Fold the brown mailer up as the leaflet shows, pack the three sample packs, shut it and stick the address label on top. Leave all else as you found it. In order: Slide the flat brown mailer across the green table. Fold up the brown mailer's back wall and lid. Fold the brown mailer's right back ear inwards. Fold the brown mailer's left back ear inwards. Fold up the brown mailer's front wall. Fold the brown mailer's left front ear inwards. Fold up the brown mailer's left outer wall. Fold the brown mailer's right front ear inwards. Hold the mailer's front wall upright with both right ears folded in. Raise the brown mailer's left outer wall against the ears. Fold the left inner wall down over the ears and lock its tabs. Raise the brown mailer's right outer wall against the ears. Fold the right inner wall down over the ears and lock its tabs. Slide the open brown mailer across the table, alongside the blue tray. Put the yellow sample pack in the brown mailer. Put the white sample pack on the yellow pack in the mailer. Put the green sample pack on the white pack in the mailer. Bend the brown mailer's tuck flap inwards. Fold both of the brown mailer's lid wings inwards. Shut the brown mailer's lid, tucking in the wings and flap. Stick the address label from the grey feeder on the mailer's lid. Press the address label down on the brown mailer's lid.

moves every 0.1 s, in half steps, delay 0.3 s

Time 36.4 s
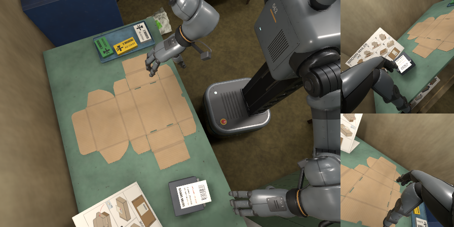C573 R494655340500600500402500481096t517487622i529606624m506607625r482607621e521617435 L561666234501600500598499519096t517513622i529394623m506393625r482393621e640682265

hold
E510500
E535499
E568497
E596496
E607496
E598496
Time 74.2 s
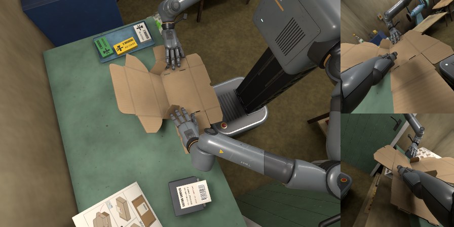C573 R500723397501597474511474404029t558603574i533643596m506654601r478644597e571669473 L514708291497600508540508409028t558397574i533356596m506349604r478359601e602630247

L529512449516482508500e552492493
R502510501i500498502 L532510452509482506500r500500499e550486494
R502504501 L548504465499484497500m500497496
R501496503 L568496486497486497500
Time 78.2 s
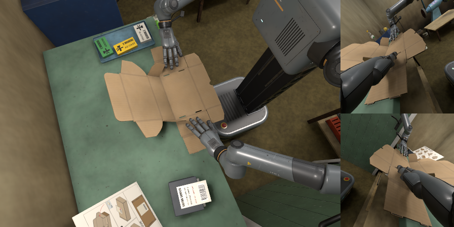C573 R497719396503598479513479403028t558603574i533642597m506652602r478644597e566667473 L536719286488598516558520421027t558397574i533359599m506347601r478356597e624626245

R500452500e499456502 L501452498e503454499
R500448500e499456502 L503448499e503452499
R500454500e500458500 L502454501e502458501
R501458498e500458500 L499458502e500460500
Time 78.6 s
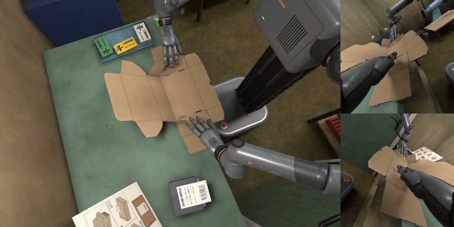C573 R497714397503598479513479403028t558603574i533643596m506653601r478644597e566663474 L536715286488598516558520421027t558397574i533360600m506347601r478356597e623621245

R500460500e500458500 L499460502e498460499
R500458500e498460499 L500458500e500458500
R500462500e498462499 L501462498e500460500
R501464498e499462497 L500464500e500464500
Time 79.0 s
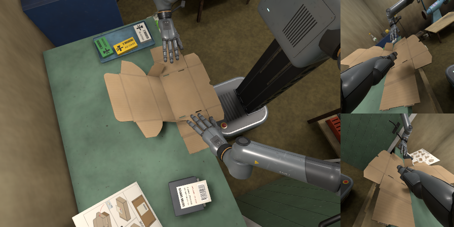C573 R498704397502598479513479403028t558603574i533643596m506653601r478644597e566653474 L536704286488598516558520421027t558397574i533360600m506347601r478356597e624611245

R500474500e500464496 L500474500e497470501
hold
hold
hold
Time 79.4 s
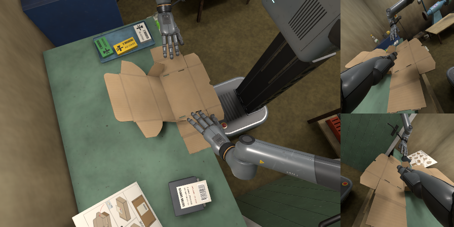C573 R498695397503598479513479403028t558603574i533643596m506653601r478644597e566645474 L536696286488598516558520421027t558397574i533360600m506347601r478356597e624602245

hold
hold
B498500500
B489500499
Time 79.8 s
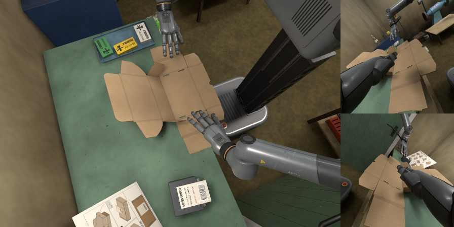C573 R497694396503598479513479403028t558603574i533643596m506653601r478644597e566643473 L536695286488598516558520421027t558397574i533360600m506347601r478356597e623601245

B474500499
B461500499
B458500499
B465500499
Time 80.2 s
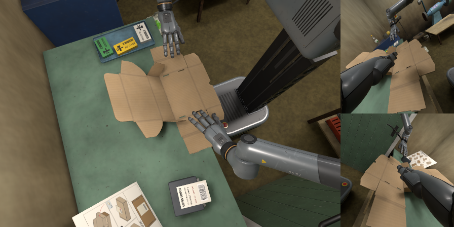C573 R499694397503598479513479403028t558603574i533643596m506653601r478644597e567642474 L538695287488598516558520421027t558397574i533360600m506347601r478356597e625601246

B480500499
hold
hold
hold
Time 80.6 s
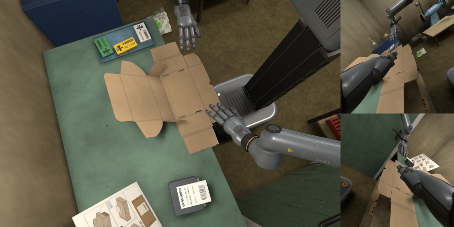C573 R517693404502598479513479403028t558603574i533643596m506653601r478644597e583642480 L555694294487598516558520421027t558397574i533360600m506347601r478356597e640601251

hold
hold
hold
hold
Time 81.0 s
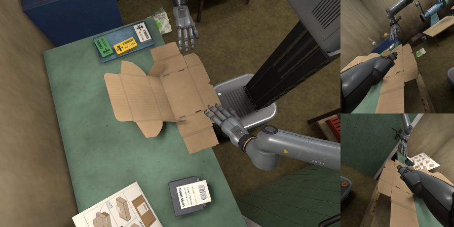C573 R515694404503598479513479403028t558603574i533643596m506653601r478644597e584643481 L553695293488598516558520421027t558397574i533360600m506347601r478356597e641601252

hold
hold
hold
Rt505497502i500498503m500499501
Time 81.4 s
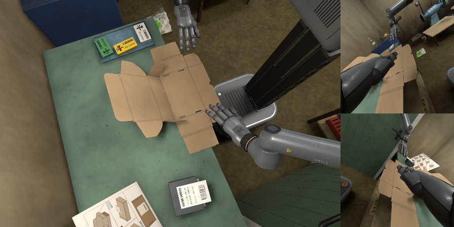C573 R515694404503598479513479403028t558603574i533643596m506653601r478644597e584642481 L553695293488598516558520421027t558397574i533360600m506347601r478356597e641601252

Rt520476514i499489512m500491508r500497503
Rt519447533i497479519m500477517r501489511
Rt492421545i497470522m500468519r502480516
Rt448410536i498479514m500466514r503474517
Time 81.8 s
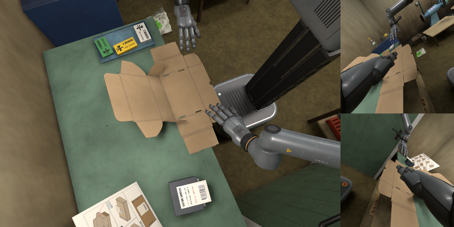C573 R516694404502598479513479403029t561601575i533642598m506652602r478644597e584642481 L554695293488598516558520421027t558397574i533359599m506347601r478356597e641601252

Rt445433517i498484508m500477507r502481511
Rt462464502m500488503r502484507
Rt486484497r501490504
Rt491494498m500498500
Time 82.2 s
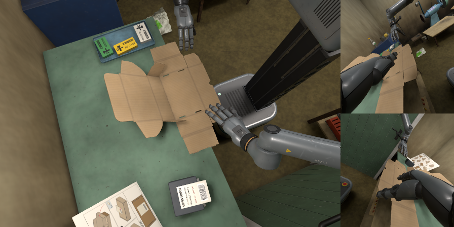C573 R515694404502598479513479403085t547512625i530613621m506615623r481620616e584642481 L554695293488598516558520421027t558397574i533359599m506347601r478356597e641601252

hold
hold
hold
Le504508501
